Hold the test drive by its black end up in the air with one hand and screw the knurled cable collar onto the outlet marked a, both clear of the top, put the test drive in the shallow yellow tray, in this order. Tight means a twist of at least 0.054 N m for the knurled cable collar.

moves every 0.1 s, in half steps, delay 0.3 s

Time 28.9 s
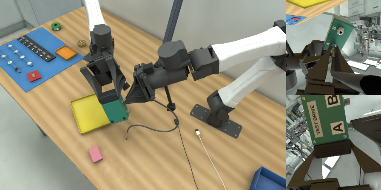C550 R475631351510500401593464509060 L488636353410542495491468406012

L496494504383558492500
L498494504385556492500
L498494506410544495512
L498494506452524499500
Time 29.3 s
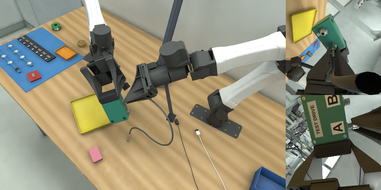C550 R475631351510500401593464509060 L488636352410542494460411478012

hold
hold
L500498504524492503508
L500498502566472506500
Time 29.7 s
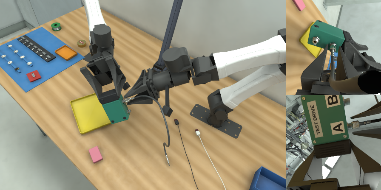C550 R475631351510500401593463510060 L488635353410542494457412523024

L498494504601454508500
L496492504611448510500
L496494506615448510500
L498498504617448510500
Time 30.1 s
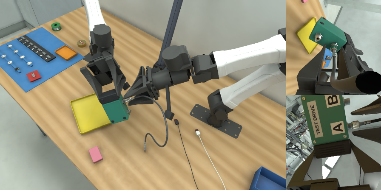C550 R475631351510500401593463510060 L488636352410543494458410491032

L498498502617448508500
L500498502615448508500
L500496502617446508500
L498496502615446508500
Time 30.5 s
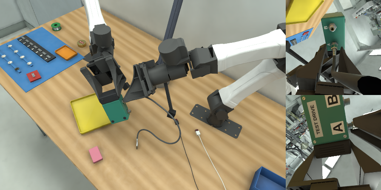C550 R475631351510500401593463510060 L488635353409542495481447417032

L496496502617446508500
L498494502617448510500
L498494502617446510500
L500498502615448508500
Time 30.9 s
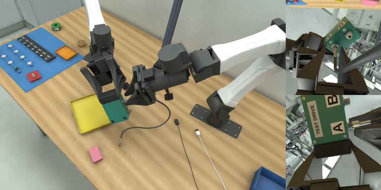C550 R475631351510500401593463510060 L488635354410542494521534408032

L500498502615448508500
L502498500617446508500
L502498502615448508492
L502498502619448509500
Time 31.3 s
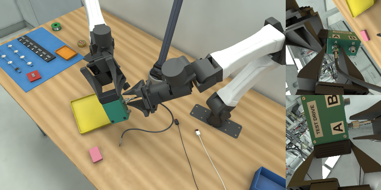C550 R475631351511500401593463510060 L487635354409542494542587474032

L502498502593460507500
L502496500550478505500
hold
hold
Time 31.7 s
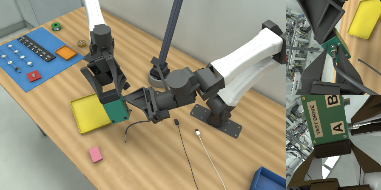C550 R475631351511500401592463510060 L487635354410542494535581548024

hold
hold
hold
hold
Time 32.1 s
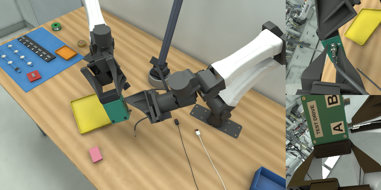C550 R476631351511500401592463510060 L488635354410543494531574560024

L498494504500502502485
hold
hold
hold
